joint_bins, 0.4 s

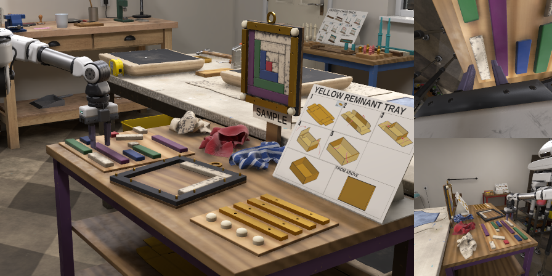R joints -74 98 98 135 90 78 28, 575 42 67, 0 -1 -100, 100 2 0, 38. Torso joints 634. Base. Camera -234 -1726 642, 54 79 -28, 83 -57 0

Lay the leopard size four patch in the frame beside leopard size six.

130 126 134 131 136 126 124 87 128 128 128 128
